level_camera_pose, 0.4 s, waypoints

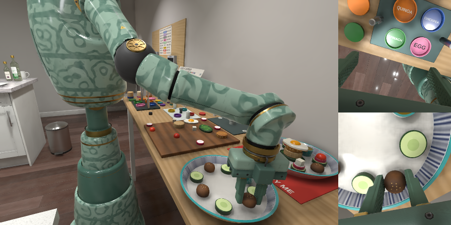R 196 318 319, 0 100 1, 100 1 -5, 33. L -230 165 1241, 0 100 0, 44 0 -90, 110. Base. Camera 357, 1 32 95, 100 -2 0
R549579330500600501600501495033 L443541560500600500544500410110 B500500500

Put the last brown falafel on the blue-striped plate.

R549583330500600500600500495030 L442541560 B500500501
